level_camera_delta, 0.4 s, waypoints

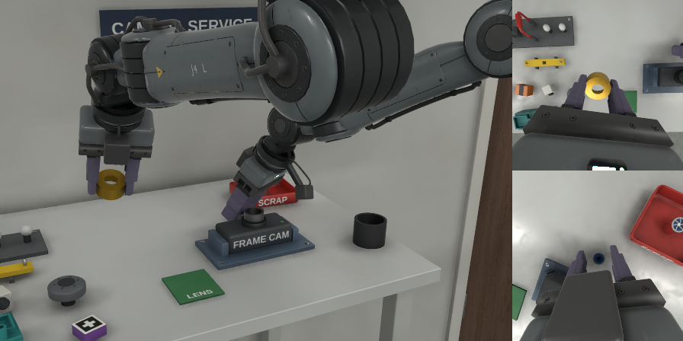R -23 438 1032, -44 86 27, 53 0 85, 46. L -204 313 825, -21 90 38, 96 11 27, 41. Base. Camera 1270, 1 33 94, 100 -2 0

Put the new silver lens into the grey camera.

R500500500500500500468 L500500500500500500490
